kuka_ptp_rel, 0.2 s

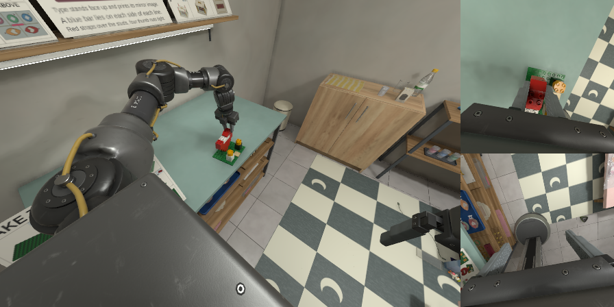R joints 125 30 -86 139 -79 36 -156, 346 -154 350, 0 0 -100, 0 -100 0, 110. L joints 96 50 -107 75 -69 -1 -54, 613 499 123, 20 4 -98, 19 -98 0, 31. Torso joints 748. Base. Head 40 47. Camera 111 75 644, 52 43 -74, 64 -77 1

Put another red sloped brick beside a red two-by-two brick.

R: PTP_REL {A1 0.03, A2 0.08, A3 0.04, A4 0.12, A5 0.03, A6 0.02, A7 0.07}
L: PTP_REL {A1 0.11, A2 0.13, A3 0.10, A4 0.33, A5 0.02, A6 -0.23, A7 0.17}
L: GRIP(46.1)
